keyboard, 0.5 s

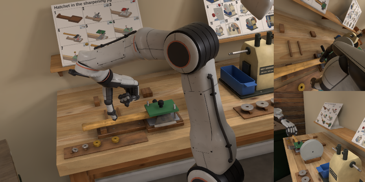R -125 621 1091, 3 100 1, 57 -3 82, 42, tips 21 20 176, 22 104 164, 9 62 106, -14 57 94, -30 55 84. Base. Camera 743, -5 45 89, 99 10 0

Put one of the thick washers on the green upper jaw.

> a97 f34 s49 q1 j1 x17 thumb 2 11 -18 index 1 -6 -2
